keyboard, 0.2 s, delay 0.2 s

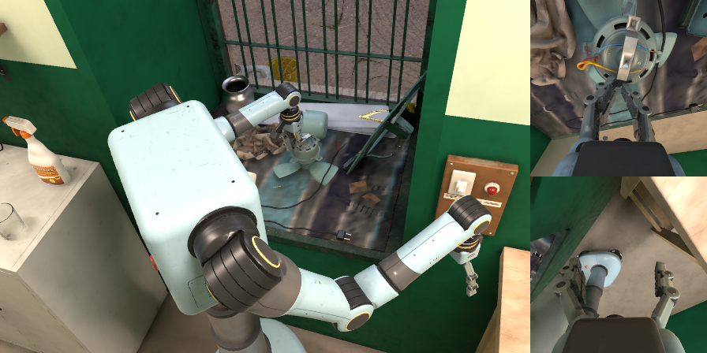R 324 1094 637, 0 100 0, 43 0 -90, 104. L -46 1207 1238, 1 100 0, 77 0 -63, 10. Camera 1342, -9 73 67, 99 12 0

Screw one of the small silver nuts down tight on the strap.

L> d3 s2 q19 z7
